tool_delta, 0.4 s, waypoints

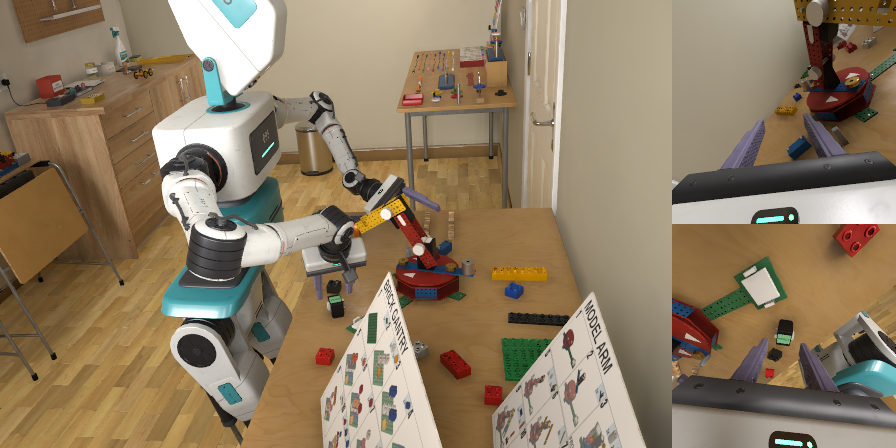R -81 735 1223, -10 86 49, -98 1 -20, 58. L 166 702 1487, 69 20 -70, -68 52 -52, 72. Base. Camera 1607, -4 42 91, 99 10 0

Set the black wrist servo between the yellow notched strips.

R500500500 L466500503503475445500 B500500500
